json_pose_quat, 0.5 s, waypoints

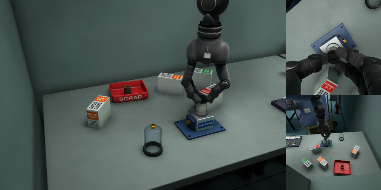R 502 46 116, 0 -1 -100, 82 57 -1, 13, tips 0 -21 177, 15 13 178, -15 14 178. Camera 85 582 482, 70 -53 -48, -61 -79 -1
{"arm": {"position": [0.502, 0.046, 0.116], "rotation": [0.001, -0.462, -0.887, 0.003], "gripper": 0.013, "thumb": [0.000, -0.021, 0.177], "index": [0.015, 0.013, 0.178], "middle": [-0.015, 0.014, 0.178]}}

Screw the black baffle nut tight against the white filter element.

{"arm": {"position": [0.502, 0.046, 0.117], "rotation": [0.001, -0.243, -0.970, 0.003], "gripper": 0.031, "thumb": [0.000, -0.030, 0.177], "index": [0.015, 0.025, 0.178], "middle": [-0.015, 0.025, 0.178]}}
